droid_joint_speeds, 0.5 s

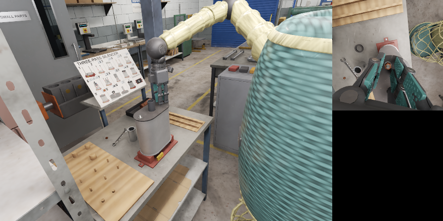R joints 138 61 42 131 -76 -74 -168, 540 -288 263, 0 0 -100, -73 68 0, 24. Torso joints 748. Base. Camera 240 414 627, 32 -81 -49, -94 -33 -7

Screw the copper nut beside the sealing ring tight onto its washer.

[0.06, -0.04, -0.08, 0.00, 0.03, 0.05, 1.05, 1.00, 0.000, 0.000, 0.000, 0.000]
